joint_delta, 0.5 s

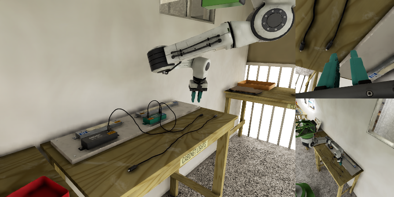R joints -23 72 101 113 -57 -73 -40, 669 -283 123, 19 -27 -94, 81 59 0, 24. Torso joints 556. Base. Camera 245 740 416, 59 -77 -26, -79 -61 0

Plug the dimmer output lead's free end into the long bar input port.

R528500559413426651813500 B500500500
